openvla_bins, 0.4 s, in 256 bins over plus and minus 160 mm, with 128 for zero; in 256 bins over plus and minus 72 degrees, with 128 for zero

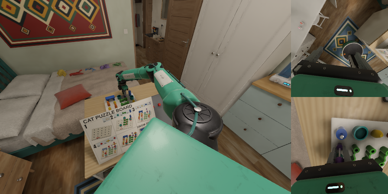R -212 -30 974, -2 73 68, 63 54 -56, 21. L -645 313 27, 0 73 68, 57 -56 60, 110. Base. Head -55 43. Camera 695, 0 -73 -68

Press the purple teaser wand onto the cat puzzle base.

128 126 126 128 128 128 0 128 128 128 128 128 128 255 128 128 128 128 128
